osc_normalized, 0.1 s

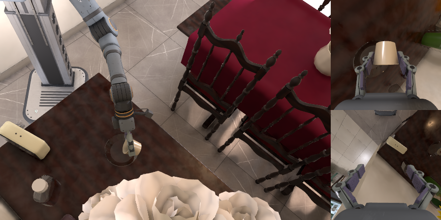R 607 21 408, 0 0 -100, 0 100 0, 106. L 650 495 72, 55 14 -82, 81 15 57, 61. Camera 965 471 1051, -43 15 -89, 6 99 14

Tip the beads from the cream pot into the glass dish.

[0.000, 0.000, 0.000, 0.000, 0.000, 0.000, -1.00, -0.001, -0.017, -0.015, 0.104, -0.019, 0.001, 0.03]
